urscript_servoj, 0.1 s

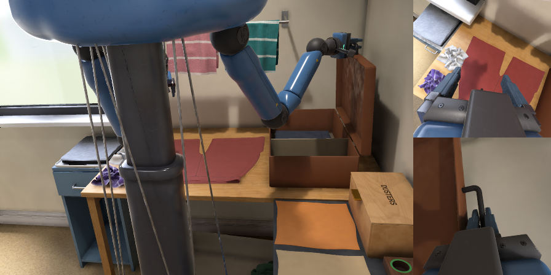R joints 39 28 107 -16 -49 -77, 572 -677 1270, 62 -78 -6, 1 -6 100, 16. L joints -23 10 136 -27 -114 25, 490 143 1106, 57 21 -80, 34 -94 0, 94. Torso joints 728. Base. Camera -978 -333 1516, 91 18 -38, 16 -98 -8
servoj([0.6835, 0.4843, 1.8592, -0.2854, -0.8514, -1.3401]) # right
rq_move(210) # right
servoj([-0.3963, 0.1722, 2.3758, -0.4682, -1.9947, 0.4309]) # left
rq_move(0) # left
set_torso([0.728])
set_base([0.000, 0.000, 0.0000])

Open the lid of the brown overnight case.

servoj([0.6936, 0.4912, 1.8480, -0.2741, -0.8440, -1.3484]) # right
rq_move(216) # right
servoj([-0.3966, 0.1716, 2.3768, -0.4685, -1.9950, 0.4309]) # left
set_base([0.000, 0.000, 0.0006])
